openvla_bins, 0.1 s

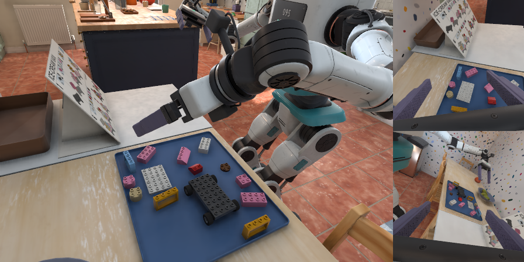R -2 -426 968, 15 80 -59, -85 -20 -49, 128. L -60 -31 458, -61 22 76, 65 -41 64, 128. Camera 1233, 5 -82 -57

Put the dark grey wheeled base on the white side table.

128 128 128 128 128 128 255 131 132 131 128 128 128 175
